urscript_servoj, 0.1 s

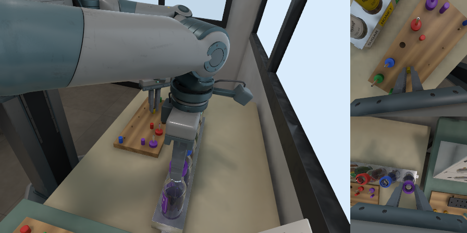R joints 104 31 -103 88 -78 85 -133, 664 -171 220, 0 0 -100, 15 -99 0, 39. L joints 88 52 -111 139 72 -76 53, 396 233 47, -1 0 -100, -59 -81 0, 15. Torso joints 703. Base. Camera 735 -447 559, -26 77 -59, 92 38 9
servoj([1.8122, 0.5376, -1.7892, 1.5443, -1.3623, 1.4840, -2.3176]) # right
rq_move(177) # right
servoj([1.5370, 0.9015, -1.9384, 2.4195, 1.2568, -1.3322, 0.9262]) # left
rq_move(226) # left
set_torso([0.703])
set_base([0.000, 0.000, 0.0000])

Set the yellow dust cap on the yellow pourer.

servoj([1.8077, 0.5380, -1.7909, 1.5455, -1.3663, 1.4795, -2.3167]) # right
rq_move(197) # right
servoj([1.5464, 0.9020, -1.9324, 2.4194, 1.2713, -1.3357, 0.9266]) # left
rq_move(255) # left
set_base([0.000, 0.000, -0.0001])
